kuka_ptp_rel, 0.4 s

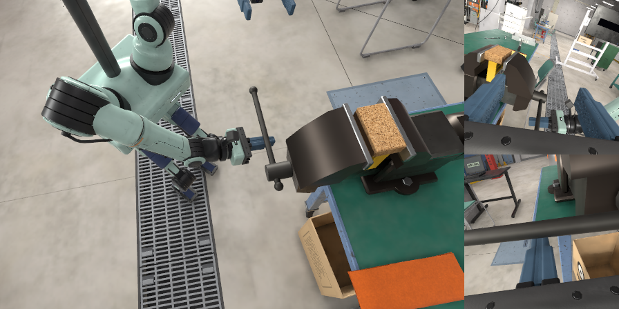R joints -12 35 -2 119 136 48 -3, 430 61 53, 63 74 -25, 76 -65 0, 0. L joints 19 -21 -9 126 83 66 64, 312 227 323, 75 -66 -7, -65 -75 14, 94. Torso joints 203. Camera 596 -273 753, -30 31 -90, 82 57 -8

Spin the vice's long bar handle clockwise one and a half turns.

R: PTP_REL {A1 -0.32, A2 -8.94, A3 2.15, A4 -0.29, A5 -3.18, A6 -4.66, A7 6.74}
L: PTP_REL {A1 0.02, A2 -0.06, A3 -0.06, A4 0.06, A5 -0.02, A6 0.07, A7 -0.02}
